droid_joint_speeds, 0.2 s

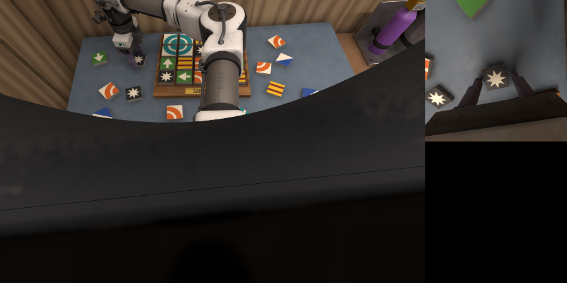R joints 16 89 -97 71 -89 83 -24, 833 205 19, 1 0 -100, 98 -19 1, 64. Torso joints 630. Base. Head -6 66. Camera 229 -6 578, 40 -4 -91, -10 -99 0

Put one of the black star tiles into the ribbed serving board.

[0.00, 0.00, 0.00, 0.00, 0.00, 0.00, 0.00, 0.78, 0.000, 0.000, 0.000, 0.00, 0.00, 0.00]
